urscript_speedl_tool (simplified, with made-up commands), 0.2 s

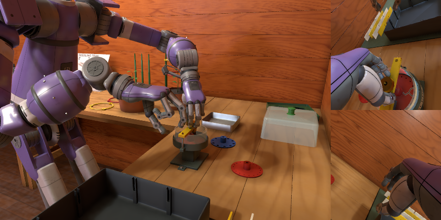R 13 223 584, 45 88 -14, 84 -47 -27, 39, tips 15 20 124, 24 74 125, 6 74 126, -10 40 66. L 82 292 797, 0 100 2, -21 -2 98, 37, tips 15 -21 124, 24 -73 125, 6 -73 125, -10 -40 64. Base. Camera 434, 0 30 95, 100 1 0

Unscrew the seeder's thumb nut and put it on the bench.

right: speedl(in_tool([0.000, 0.000, 0.000, 0.00, 0.00, 0.00]), a=5)
right: rq_move(151)
right: set_thumb([0.000, 0.000, 0.000])
right: set_index([0.000, 0.000, 0.000])
right: set_middle([0.000, 0.000, 0.000])
right: set_ring([0.000, 0.000, 0.000])
left: speedl(in_tool([-0.008, 0.001, -0.002, 0.03, -0.03, 1.45]), a=5)
left: rq_move(157)
left: set_thumb([0.000, 0.000, 0.000])
left: set_index([0.000, 0.000, 0.000])
left: set_middle([0.000, 0.000, 0.000])
left: set_ring([0.000, 0.000, 0.000])
set_base([0.000, 0.000, 0.00])
